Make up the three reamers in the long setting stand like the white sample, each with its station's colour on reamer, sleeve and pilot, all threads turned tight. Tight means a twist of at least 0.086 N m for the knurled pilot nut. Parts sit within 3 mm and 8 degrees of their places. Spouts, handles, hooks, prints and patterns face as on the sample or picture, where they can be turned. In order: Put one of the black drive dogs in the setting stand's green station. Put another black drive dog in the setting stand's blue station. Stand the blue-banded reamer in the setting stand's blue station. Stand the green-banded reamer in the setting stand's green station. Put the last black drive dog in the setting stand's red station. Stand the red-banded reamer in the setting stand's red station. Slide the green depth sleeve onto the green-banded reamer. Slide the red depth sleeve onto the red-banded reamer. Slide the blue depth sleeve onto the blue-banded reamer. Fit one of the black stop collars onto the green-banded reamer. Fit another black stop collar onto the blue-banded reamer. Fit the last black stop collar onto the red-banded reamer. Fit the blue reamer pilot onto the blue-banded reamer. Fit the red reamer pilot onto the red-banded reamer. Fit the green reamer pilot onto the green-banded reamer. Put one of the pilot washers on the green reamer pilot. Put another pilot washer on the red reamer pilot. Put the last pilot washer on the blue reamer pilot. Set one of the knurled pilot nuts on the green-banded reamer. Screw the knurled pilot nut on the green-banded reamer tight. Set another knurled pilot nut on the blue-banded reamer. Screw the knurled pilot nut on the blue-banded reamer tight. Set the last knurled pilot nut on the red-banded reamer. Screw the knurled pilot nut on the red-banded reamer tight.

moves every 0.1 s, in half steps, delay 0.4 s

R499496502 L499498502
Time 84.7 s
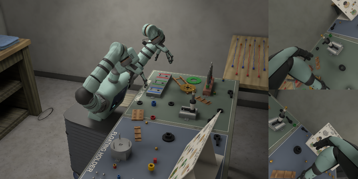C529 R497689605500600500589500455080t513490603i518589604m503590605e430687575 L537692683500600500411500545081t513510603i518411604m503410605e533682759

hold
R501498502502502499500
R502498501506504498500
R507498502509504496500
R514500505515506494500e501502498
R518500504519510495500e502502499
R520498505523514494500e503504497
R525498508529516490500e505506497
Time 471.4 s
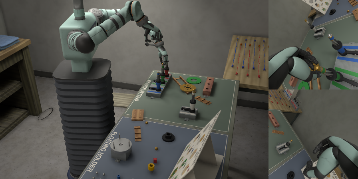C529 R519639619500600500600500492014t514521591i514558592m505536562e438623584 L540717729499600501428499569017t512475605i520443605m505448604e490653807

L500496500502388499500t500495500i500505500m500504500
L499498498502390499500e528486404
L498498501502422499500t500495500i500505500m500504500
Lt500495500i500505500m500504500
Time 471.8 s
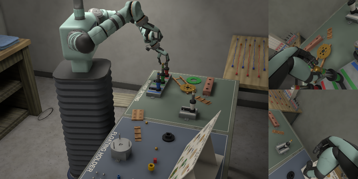C529 R519638619500600500600500492014t514521591i514558592m505536562e438623583 L540717729499600499400499507018t512476604i520445605m505445605e493656800

L497496505502526501500t501500500i500505500m500504500
L495498505501576502500t501498500i500501500m501500500
L495498505500602500500t501493498i499502499m500501499
L497498505499610498500t501486495i499504498m500503498
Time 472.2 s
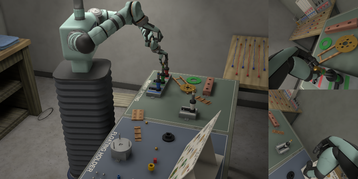C529 R519639618500600500600500492014t514521591i514558592m505536562e438623584 L540717728500600499423500436010t512472605i520449605m505449605e498654783

L499498502498612501500t500485494i498506497m500505497
L498498501498614501500t500487495m500506497e473484563
L498496501498608501500i498507498m500507497
L501496502498602501500i499507498
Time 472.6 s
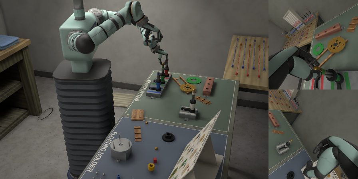C529 R519638619500600500600500492014t514521591i514558592m505536562e438623584 L540717728500600500401500488008t513471605i520450606m505450605e493658798

L501496502498598501500t499488496
L503496503498596499500
L502496501498596499500
L500496500498602501500
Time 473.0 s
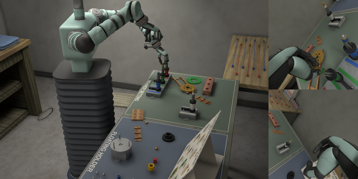C529 R519639619500600500600500492014t514521591i514558592m505536562e438623584 L540717728499600501423498564007t514469604i520450605m505449605e489654807

L498496499499608502500
L497496497499612502500
L497494497498602501500
L496494499498560501500
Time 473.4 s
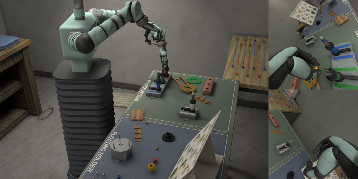C529 R519639619500600500600500492014t514521591i514558592m505536562e438623583 L540717729500600501486499599006t513469604i520451605m506450605e491660802

L496494499500520500500
hold
hold
L497496505500500500500
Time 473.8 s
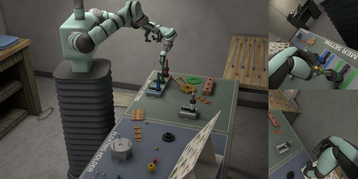C529 R519639619500600500600500492014t514521591i514558592m505536562e438623583 L540717728500600500558500582006t513469604i520451605m506449605e496663785

hold
hold
L498496501500492500500i499505498
L496496501500454500500t500494498i499502499m500503499
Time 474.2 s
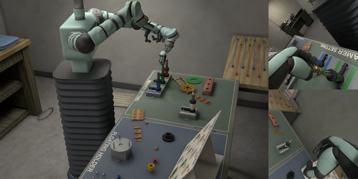C529 R519638619500600500600500492014t514521591i514558592m505536562e438623583 L540717728500600500560500580006t513469604i520451605m506449605e496663784

L497496503500412500500t500501500i500499500m500499500e477494587
L497496505499394498500
L496496507499390498500t501502500i500498500m500499500
L497496503500396500500t501502500i500498500m500498500
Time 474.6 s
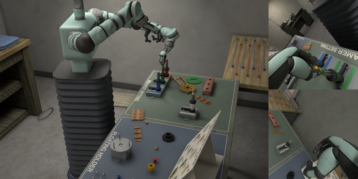C529 R519639619500600500600500492014t514521591i514558592m505536562e438623583 L540717728500600500555500584006t512469604i520452605m506449605e495663789

L498496501498404501500t501503500i500496500m500497500
L498498499498408499500t500503500i500496500m500496500
L495498497498408501500t500503500m500498500e499502502
L498496499498406501500
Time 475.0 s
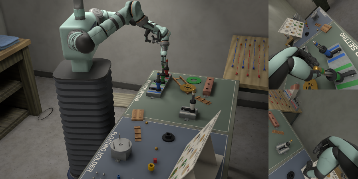C529 R519638619500600500600500492014t514521591i514558592m505536562e437623583 L540717729500600502480498598011t512472604i520450605m506447605e490656805

L501496502499396498500t500502500m500501500
L499496502501390498500
L498496501501388498500
L500496500501388498500t500496500i500504500m500504500
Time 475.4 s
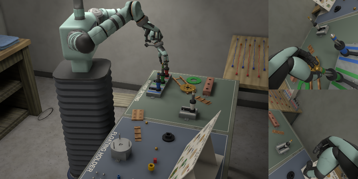C529 R519639619500600500600500492014t514521591i514558592m505536562e438623583 L540717728498600501422498562018t512475604i520446605m506444605e490654807

L500496500502388499500t500495500m500505500
L498496501502402499500i500505500m500506500
L496496501502444499500t500495500i500505500m500506500
L497498503502496501500t501497500i500505500m500506500
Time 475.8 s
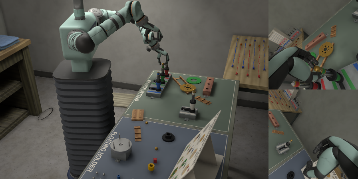C529 R519638619500600500600500492014t514521591i514558592m505536562e438623583 L540717729500600499401499485019t512476604i520445605m506445605e495657793

L497498505502552501500t501498499i499501499m500501499
L498498507500592500500t501493498i499502499m499502498e480514573
L497498505498608501500t501487495i498504498m499504497
L497498503500614500500t501486495i499507498m499505498
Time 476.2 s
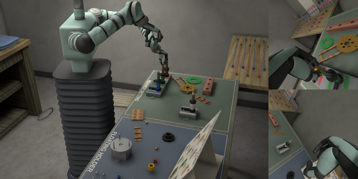C529 R519639618500600500600500492014t514521591i514558592m505536562e438623584 L540717728501600499423500436010t512472605i521450606m506450606e498655783

L499498502500614500500
L498498501498612501500t500488496i498508497e477482554
L498498501498604501500i498509497
L499496502498598501500
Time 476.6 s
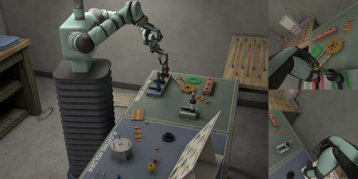C529 R519638619500600500600500492014t514521591i514558592m505536562e438623583 L540717728499600500401499487007t513471604i520450605m505452605e494657796

L501496504498596501500
L503496503498596499500
L501496502498600499500
L498496501498606501500
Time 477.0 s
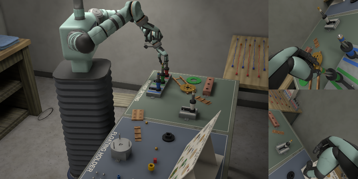C529 R519639619500600500600500492014t514521591i514558592m505536562e438623583 L539717728499600501429498571006t513470604i520450605m505454605e489654808

L498496499498612501500
L498496499498612501500t499489496i498508497
L498496499500554500500t500495498i499504499m500502499
L498496499502462499500t501500500i500499500m500499500
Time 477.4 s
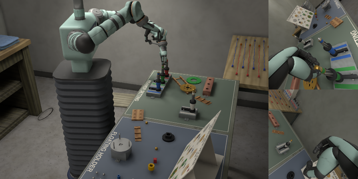C529 R519639619500600500600500492014t514521591i514558592m505536562e438623583 L540717729500600501496499600006t513470604i521450605m505453605e492661800

L497496503502406499500t501501500e473486586
L494496510501390498500t501501500i500498500m500498500
L496496507499394498500t501502500i500498500m500498500
L499498502498400499500t501503500i500497500m500496500
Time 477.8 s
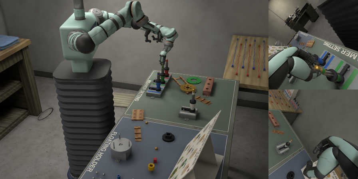C529 R519639618500600500600500492014t514521591i514558592m505536562e438623583 L540717728500600500546500589006t512471604i520450605m505453605e494663792

L499498498498406501500t500504500i500496500m500494500
L497496495498410501500e499486504
L497496497500408500500i499499500
L498496501499400498500m501499500
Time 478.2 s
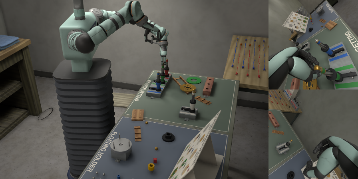C529 R518638620500600500600500492014t514521591i514558592m505536562e438623583 L540717729500600501469499595011t513473604i521448606m505450605e490654806

L499496502499392498500
L499496502499388498500
L501496502501388498500t500499500i500503499m500501500
L500496500502388499500t500496500i500506499m500505500
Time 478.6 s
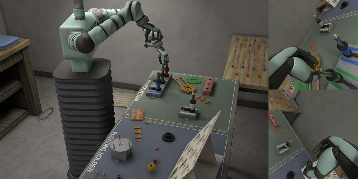C529 R519639619500600500600500492014t514521591i514558592m505536562e438623583 L540717728499600501415499553019t513476604i520445606m505445605e490654805

L498496501502392499500i500505500
L496496501502426499500t500496500i500504500m500505500
L497494503t500496500i500504500m500505500
L497494505502530501500t500501500i500505500m500505500
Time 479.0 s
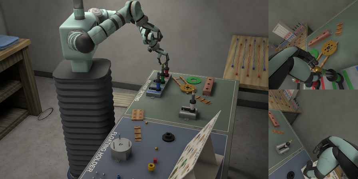C529 R519638619500600500600500492014t514521591i514558592m505536562e438623583 L540717729500600499404500473017t513476604i520446605m506446605e496656790

L495496505501582502500t500498499i500501499m500501499
L495498505500606500500t501492498i499502499m500502498e475512585
L497498505500612500500t501486496i499503498m499503498
L499496502500612500500t501486496i499505498m499504498
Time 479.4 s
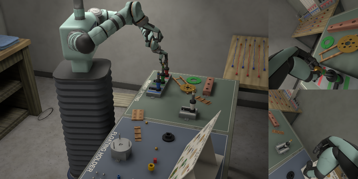C529 R519639618500600500600500492014t514521591i514558592m505536562e438623583 L540717728500600499421500438009t512473605i520451605m506451606e498655785

L498496501498612501500i499508498m500505498
L500498500498606501500m500505498
L500496500498600501500t500489496i498509497
L501496502498598501500i498508497
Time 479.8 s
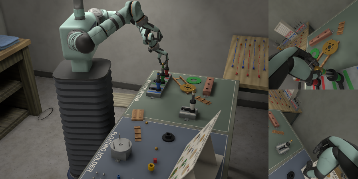C529 R519638619500600500600500492014t514521591i514558592m505536562e438623583 L540717729499600501401499511007t513471604i520450605m505452605e492657802

L501496504498596501500
L501496502498598501500
L500496500496604501500
L498496499496610501500
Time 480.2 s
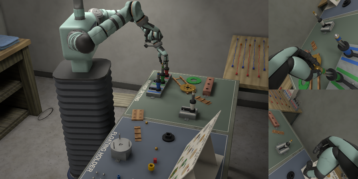C529 R519639619500600500600500492014t514521591i514558592m505536562e438623583 L540717728499600502438498578006t513471604i520451606m505453605e489654807

L498496499498610501500
L498494499500596500500
L496494499499556498500
hold
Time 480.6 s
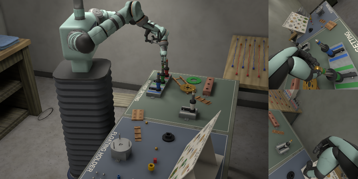C529 R519639619500600500600500492014t514521591i514558592m505536562e438623583 L540717729500600500509500600006t513471604i520451605m505453605e493662797

L497494503502502499500
hold
hold
hold
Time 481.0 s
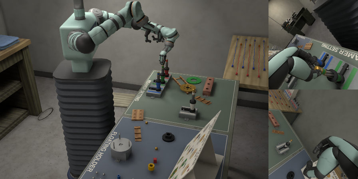C529 R519639619500600500600500492014t514521591i514558592m505536562e438623583 L540717728500600499560501580006t513471604i520451605m505453605e496663785

Lt499488496m500504498
hold
L497494503
hold
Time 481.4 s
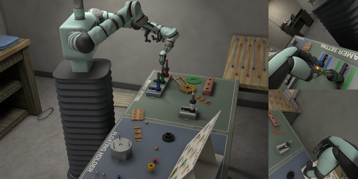C529 R519638619500600500600500492014t514521591i514558592m505536562e438623583 L540717728500600500560500580006t513471604i520451605m505453605e496663784

hold
L497494503500454500500t500489496e490494548
L497494503502408499500t500495499i499503499m500502499
L497496505500392500500t501500500i500499500m500501500
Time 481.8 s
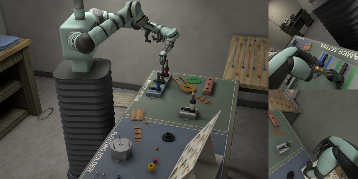C529 R519639619500600500600500492014t514521591i514558592m505536562e437623583 L540717728500600500560500580006t512471604i520451605m505452605e496663785

L497496505499390498500t502501500m500499500
L497496503499394498500t502502500i500498500m500498500
L496496501498402499500t501502500i500498500m500498500
L496496499498408501500t500504500i500496500m500496500
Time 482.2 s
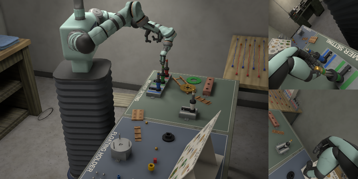C529 R519639619500600500600500492014t514521591i514558592m505536562e437623583 L540717728500600502521499598007t511471604i520451605m505452605e492661799

L495498497498410501500t500503500i500496500e499498502
L498498499498406499500t500501500m500497500
L500496500499398498500i500498500m500498500
L501496502499390498500t501500500m500498500
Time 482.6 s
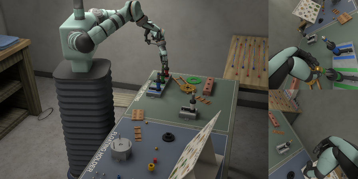C529 R519638619500600500600500492014t514521591i514558592m505536562e438623583 L540716729500600501447499585012t512474604i520449606m505449605e490651807

L501496502499388498500t501501500
L498496501502388499500t501496500i500505500m500505500
L498496501502388499500i500506500e531492405
L498496501504402499500i500506500m500506500
